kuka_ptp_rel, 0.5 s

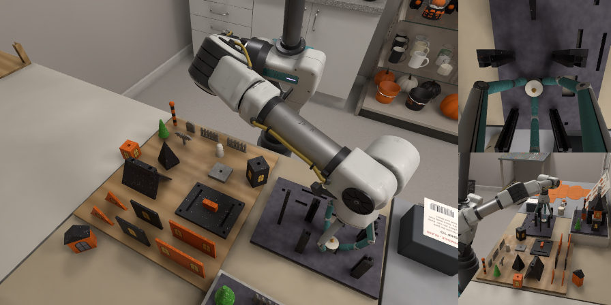R joints 132 -18 -109 62 -55 81 101, 492 293 27, 1 -2 -100, -88 48 -2, 38, tips 0 -25 199, 21 12 199, -23 13 198. Torso joints 167. Base. Camera 859 198 651, -60 -30 -74, -46 89 1

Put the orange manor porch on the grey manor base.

PTP_REL {A1 3.21, A2 0.28, A3 2.46, A4 -2.75, A5 1.93, A6 4.47, A7 -1.64}
GRIP(46.7)
SET_thumb({thumb_x 0.0, thumb_y -4.1, thumb_z 0.0})
SET_index({index_x 4.0, index_y 3.2, index_z 0.0})
SET_middle({middle_x -2.4, middle_y 1.5, middle_z 0.9})
